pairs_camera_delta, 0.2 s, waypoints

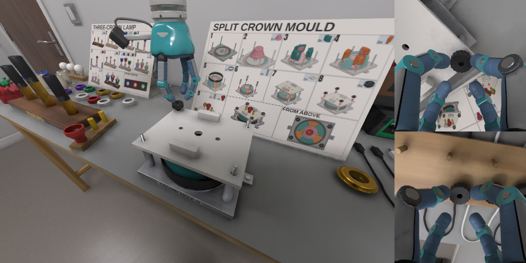R 749 220 36, 0 79 61, 54 52 -67, 35, tips 0 -24 123, 24 0 123, 0 24 123, -24 0 123. L -45 -89 304, 1 79 62, -91 -25 33, 35, tips 0 24 123, 24 0 123, 0 -24 123, -24 0 123. Base. Head 0 38. Camera 250, 0 -79 -62

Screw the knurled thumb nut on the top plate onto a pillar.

R: position x=+0 y=+0 z=+0 grip=+1 index index_x=+0 index_y=+0 index_z=+0 middle middle_x=+0 middle_y=+1 middle_z=+1 ring ring_x=+0 ring_y=+0 ring_z=+0 | L: position x=-2 y=+11 z=+9 grip=-1 thumb thumb_x=+0 thumb_y=+0 thumb_z=-1 index index_x=+0 index_y=+0 index_z=+0 middle middle_x=+0 middle_y=+0 middle_z=+0 ring ring_x=+0 ring_y=+0 ring_z=+0 | base forward=+0 left=+0 turn_left=+0.0
